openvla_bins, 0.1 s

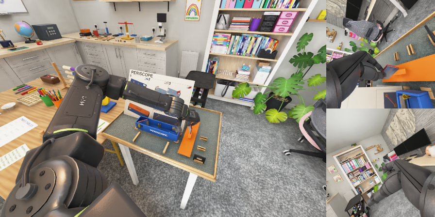R 528 195 121, -19 -50 85, 92 -39 -2, 81, tips 13 -10 103, 18 89 104, 3 90 105, -11 90 102, -24 88 86. L 138 83 643, -2 50 87, -99 10 -8, 0, tips 12 -34 105, 13 -48 106, 5 -37 58, -8 -35 51, -18 -33 46. Base. Head 40 39. Camera 595, 0 -77 -63

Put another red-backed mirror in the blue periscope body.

128 128 128 128 128 128 255 128 128 128 128 128 128 128 128 128 128 128 128 128 128 128 122 128 129 129 146 142 1 128 128 128 128 128 128 128 128 128 128 128 128 128 128 128 128 128 128 128 128
